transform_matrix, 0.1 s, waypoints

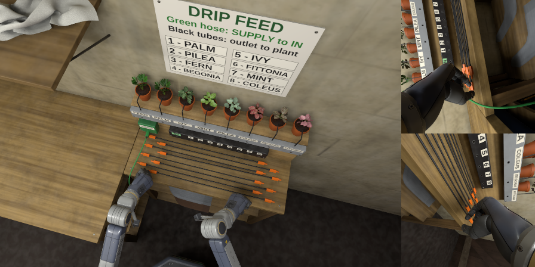R 526 -184 830, 2 -55 -83, 100 0 2, 4, tips 15 33 124, 16 61 125, 6 43 75, -10 40 66, -21 39 60. L 557 267 809, 57 51 -64, -66 75 0, 4, tips 15 -33 125, 16 -60 125, 6 -44 75, -10 -41 66, -21 -39 59. Base. Camera 345 -47 1985, 36 9 -93, 25 -97 1
right matrix: 0.012 1.000 0.018 0.526 0.834 0.000 -0.552 -0.184 -0.552 0.022 -0.834 0.830; gripper: 0.004; thumb: 0.015 0.033 0.124; index: 0.016 0.061 0.125; middle: 0.006 0.043 0.075; ring: -0.010 0.040 0.066; little: -0.021 0.039 0.060
left matrix: -0.480 -0.663 0.575 0.557 -0.428 0.749 0.507 0.267 -0.766 -0.003 -0.643 0.809; gripper: 0.004; thumb: 0.015 -0.033 0.125; index: 0.016 -0.060 0.125; middle: 0.006 -0.044 0.075; ring: -0.010 -0.041 0.066; little: -0.021 -0.039 0.059
base: 0.000 0.000 0.000

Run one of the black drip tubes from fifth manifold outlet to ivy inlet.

right matrix: 0.017 1.000 0.021 0.556 0.728 0.002 -0.686 -0.259 -0.686 0.027 -0.727 0.820; gripper: 0.011; thumb: 0.015 0.029 0.124; index: 0.015 0.065 0.126; middle: 0.006 0.043 0.074; ring: -0.010 0.040 0.067; little: -0.021 0.040 0.059
left matrix: -0.228 -0.924 0.307 0.565 -0.585 0.382 0.716 0.242 -0.779 -0.017 -0.627 0.811; gripper: 0.011; thumb: 0.015 -0.028 0.124; index: 0.015 -0.065 0.126; middle: 0.006 -0.043 0.073; little: -0.022 -0.040 0.059
